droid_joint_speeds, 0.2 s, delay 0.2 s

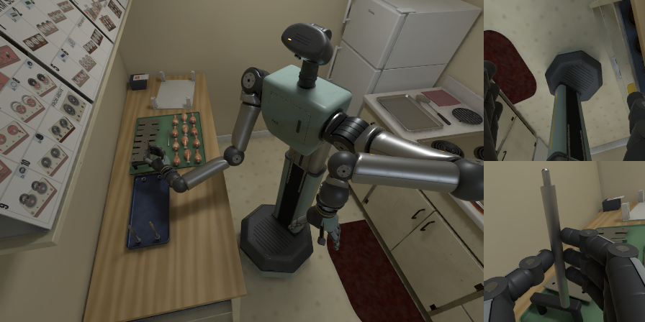R joints 29 -13 29 60 72 31 101, 520 -543 158, -3 -100 9, -98 1 -18, 7, tips 0 -19 144, 23 5 146, 0 6 146, -23 6 146. L joints 156 68 -140 138 -84 24 -90, 354 342 331, 0 0 -100, 48 -88 0, 126, tips 0 76 145, 23 -74 147, 0 -74 147, -23 -74 147. Torso joints 869. Base. Camera 800 462 1106, -46 -49 -74, -74 67 1

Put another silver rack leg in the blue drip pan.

[-0.85, 0.35, -0.40, 1.05, -0.96, -0.88, -0.39, 1.00, 0.000, 0.000, 0.000, 0.000, 0.000, 0.000, 0.000, 0.000, 0.000, 0.000, 0.000, 0.000, -0.01, 0.01, -0.01, -0.01, 0.00, -0.01, -0.02, 0.00, 0.000, 0.000, 0.000, 0.000, 0.000, 0.000, 0.000, 0.000, 0.000, 0.000, 0.000, 0.000, 0.002, 0.000, 0.000, 0.00]
